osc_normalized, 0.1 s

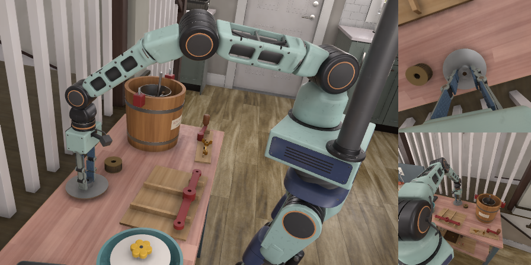R 561 360 36, 0 0 -100, -33 94 0, 35. Base. Camera -119 916 685, 43 -77 -47, -84 -54 11

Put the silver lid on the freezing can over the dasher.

[0.000, 0.000, 0.055, 0.000, 0.000, 0.000, 0.67, 0.000, 0.000, 0.000]
